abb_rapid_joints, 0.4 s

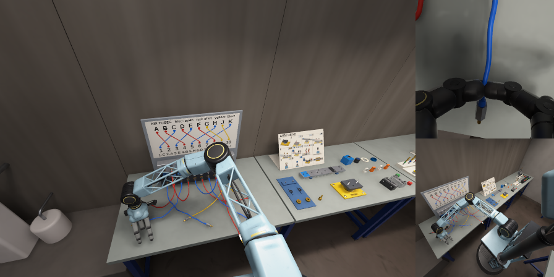R joints -2 85 68 94 -87 67 -100, 570 488 51, 1 1 -100, -97 -25 -1, 0, tips 0 -11 157, 30 108 170, 0 7 158, -30 94 176. Torso joints 684. Base. Head -9 36. Camera 27 191 1002, 80 -12 -58, -15 -99 0
MoveAbsJ [-1.9,85.0,67.8,94.3,-87.0,67.2,-100.0], vmax, fine, tool0;
g_MoveTo 0.0;
Set_thumb [0.0,-11.4,157.0];
Set_index [30.3,108.3,170.1];
Set_middle [0.0,6.7,158.4];
Set_ring [-30.3,94.5,176.1];
Set_torso [684.1];
Set_base [0.0,0.0,0.0];
Set_head [-8.6,35.6];

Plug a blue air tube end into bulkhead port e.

MoveAbsJ [7.1,81.4,71.2,99.7,-82.2,68.3,-86.3], vmax, fine, tool0;
Set_thumb [0.0,4.3,146.8];
Set_index [30.3,108.4,169.6];
Set_middle [0.0,-16.6,140.9];
Set_ring [-30.3,94.1,175.8];
Set_torso [686.0];
Set_base [-0.1,0.0,0.0];
Set_head [-8.8,35.6];
